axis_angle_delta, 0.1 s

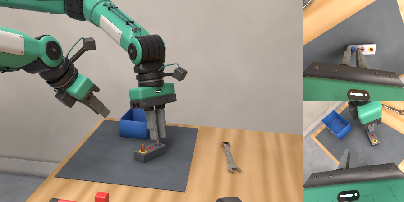R 651 -33 113, 42 57 -70, 80 -59 0, 22. L 783 15 50, 21 -15 -97, -59 -81 0, 15. Camera 989 -940 424, -22 93 -28, 97 24 3

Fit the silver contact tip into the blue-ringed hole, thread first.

right position: 0.0 0.0 0.0; rotation: -0.23 -0.97 0.03 0.1
left position: -0.1 0.4 3.0; rotation: 0.60 0.77 0.21 0.1
